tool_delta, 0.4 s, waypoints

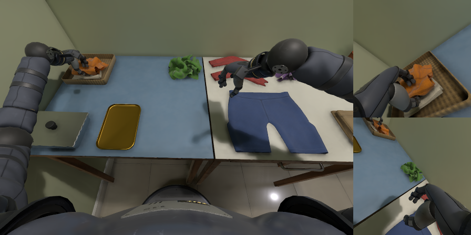R 190 394 379, 0 100 0, -42 0 91, 40, tips 15 19 124, 23 74 125, 6 74 125, -10 40 66, -21 39 59. L -458 468 585, -1 98 18, 6 18 -98, 36, tips 15 -21 125, 24 -72 125, 6 -72 125, -10 -40 66, -21 -39 59. Base. Head 0 57. Camera 516, 0 84 54, 100 0 0

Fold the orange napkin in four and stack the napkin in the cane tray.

R500500500500500501499t500500500i500500500m500500500r500500500l500500500 L493486461t500500500i500499501m500500500r500500500l501500500 B500500500 E500498
